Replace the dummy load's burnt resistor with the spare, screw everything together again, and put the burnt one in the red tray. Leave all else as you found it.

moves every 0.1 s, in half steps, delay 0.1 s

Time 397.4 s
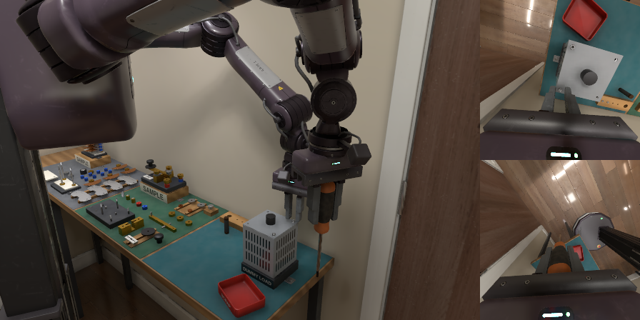C521 R538582382500600500406500466029e512483319 L536619450500600500412500547014e486503484

L495474504500422500500
L493476508500408500500
L493476508500400500500
L492478510500400500500
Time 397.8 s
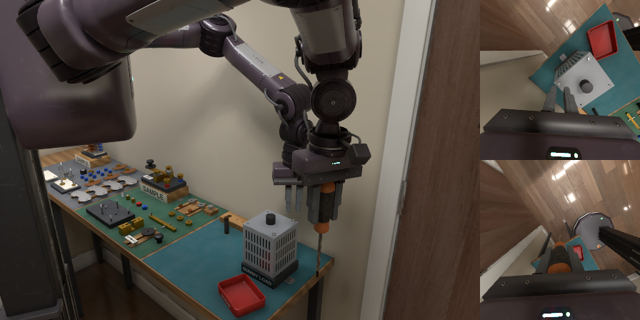C521 R538582382500600500406500466029e512483319 L536614451500600500402500481014e484505490

L490482510500400500500
L489486512501400498500
L490488515501400498500
L489492517500400500500
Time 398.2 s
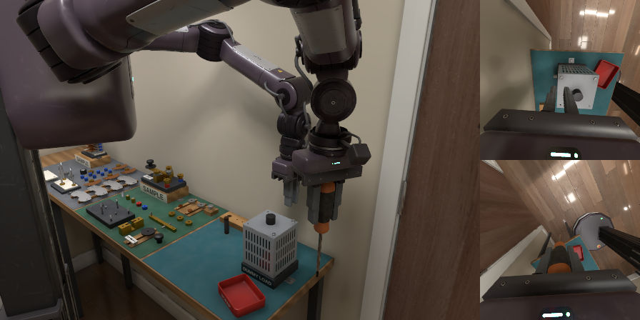C521 R538582382500600500406500466029e512483319 L534610453501600500443501418014e481510496

L488496518500400500500
L488498518501400498500
L487500520499400497500
L486502522499400497500
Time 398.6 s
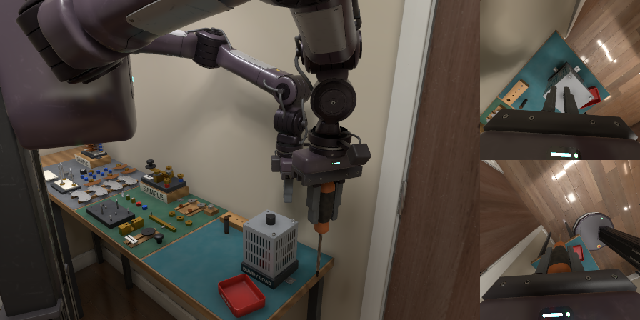C521 R538582382500600500406500466029e512483319 L532610457501600501517501402014e478515501

L485506524499400497500e488520514
L486508522499400497500
L485510524499398497500e488514514
L482512524499398497500e490508513
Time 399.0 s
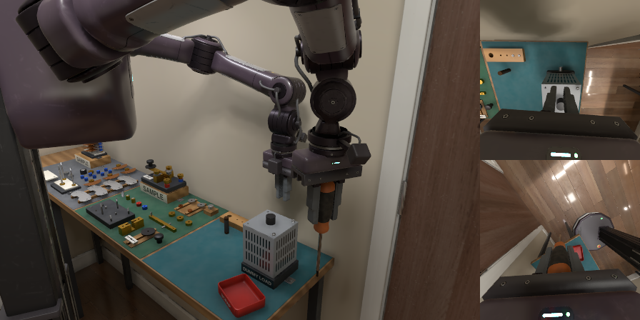C521 R538582382500600500406500466029e512483319 L529612462502600502582499442014e474519506

L484512525499400497500e490502513
L484514525499400497500e489506512
L484516525497400496500e483520514
L483520527497400496500e478528515
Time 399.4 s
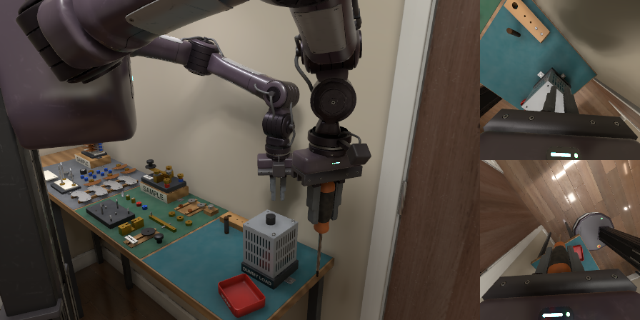C521 R538582382500600500406500466029e512483319 L526616468503600503599497516014e470521510

L482520529497400496500
L482520529497400496500
L482522529497400496500
L483524527497400496500
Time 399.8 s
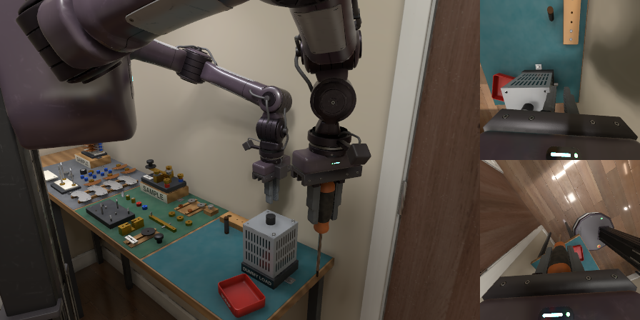C521 R538582382500600500406500466029e512483319 L523621474503600503559496580014e464528513

L483524527498400495500
L483524527498400495500e475524509
L483524527497400494500e477522508
L484524528497400494500e476524507
